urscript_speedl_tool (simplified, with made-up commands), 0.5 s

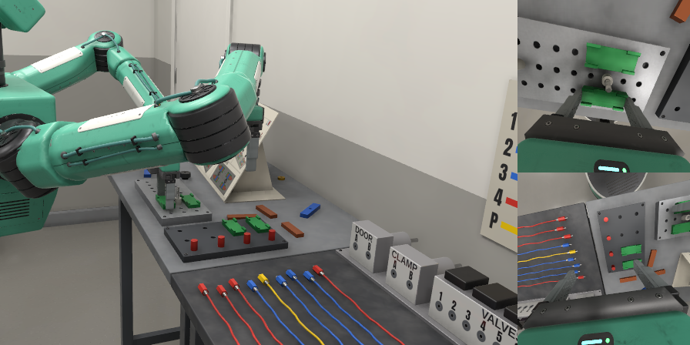R -23 315 1149, 0 100 0, -41 0 91, 110. L -223 508 1391, 0 100 0, 41 0 -91, 79. Base. Camera 549, 2 29 96, 100 -6 0

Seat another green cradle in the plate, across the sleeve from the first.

right: speedl(in_tool([0.000, 0.000, 0.000, 0.00, 0.00, 0.00]), a=5)
right: rq_move(0)
left: speedl(in_tool([0.001, 0.000, 0.007, 0.00, 0.00, 0.00]), a=5)
left: rq_move(97)
set_base([0.000, 0.000, 0.000])
